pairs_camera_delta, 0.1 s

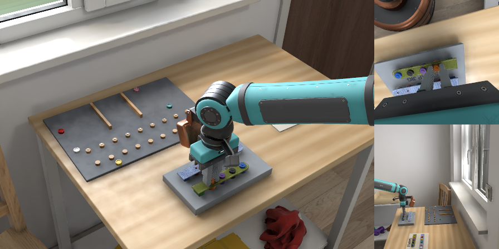R 58 130 1204, -4 77 64, -80 35 -48, 15. Base. Camera 923, 4 -77 -64

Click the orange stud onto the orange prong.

position x=+0 y=+3 z=+2 grip=-15 | base forward=+0 left=+0 turn_left=+0.0
